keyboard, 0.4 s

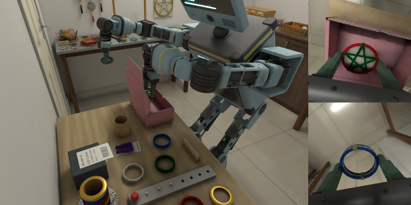R -293 481 1184, -8 100 -1, 12 0 -99, 76. L -26 525 878, -8 100 -3, 41 1 -91, 76. Base. Camera 626, 0 56 83, 100 0 0

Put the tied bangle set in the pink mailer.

R> x6 L> a4 f60 s2 x5
